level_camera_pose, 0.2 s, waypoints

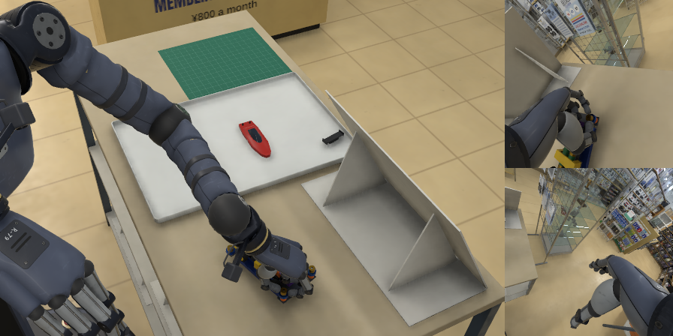R -190 542 341, 0 100 0, 90 0 -43, 96, tips 15 -12 123, 21 106 124, 4 106 125, -13 107 122, -28 104 102. L 62 966 646, 0 100 0, -99 0 12, 6, tips 16 -32 106, 22 -61 108, 7 -45 70, -10 -42 63, -21 -40 56. Base. Camera 1010, 0 70 71, 100 0 0
R453635335500600500590500457096t500500500i500500500m500500500r500500500l500500500 L516742412500600500401500512006t500500500i500500500m500500500r500500500l500500500 B500500500

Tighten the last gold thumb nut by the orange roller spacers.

L516742412500600500401500512003t504497499i497504499m500500499
